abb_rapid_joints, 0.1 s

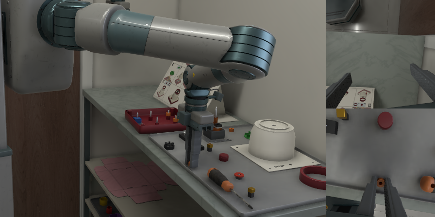R joints 90 64 -118 133 -110 70 82, 407 -324 20, 0 0 -100, -16 -99 0, 16. L joints 106 62 -96 95 98 -97 33, 595 445 267, 0 0 -100, 0 100 0, 128. Torso joints 767. Base. Camera -430 -1273 554, 58 76 -28, 81 -59 5
T_ROB_R: MoveAbsJ [89.7,64.3,-117.8,133.5,-110.4,70.3,81.8], vmax, fine, tool0;
T_ROB_R: g_MoveTo 16.2;
T_ROB_L: MoveAbsJ [105.6,61.6,-96.0,94.7,98.1,-97.1,33.2], vmax, fine, tool0;
T_ROB_L: g_MoveTo 128.0;
Set_torso [766.7];
Set_base [0.0,0.0,0.0];

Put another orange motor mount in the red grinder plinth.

T_ROB_R: MoveAbsJ [92.7,61.8,-116.7,134.6,-106.8,71.8,81.6], vmax, fine, tool0;
T_ROB_R: g_MoveTo 13.0;
T_ROB_L: MoveAbsJ [105.6,61.7,-96.0,94.7,98.0,-97.0,33.2], vmax, fine, tool0;
Set_base [-0.1,-0.1,0.0];
